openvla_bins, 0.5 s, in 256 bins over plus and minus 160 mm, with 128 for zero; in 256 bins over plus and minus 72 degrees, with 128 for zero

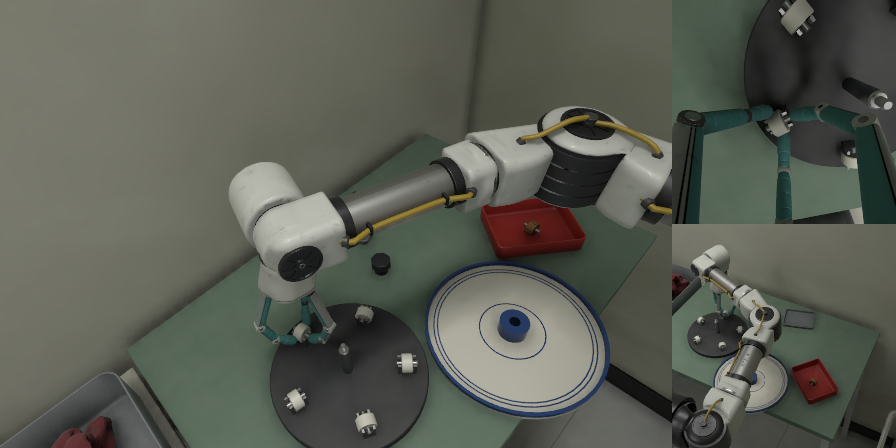R -51 177 710, 9 69 72, -7 72 -69, 24, tips 0 -21 199, 12 7 197, -17 10 198. Base. Camera 667, -11 -70 -71

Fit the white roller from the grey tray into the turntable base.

128 131 130 128 130 130 13 128 126 128 128 128 128 126 130 129 128 128 128
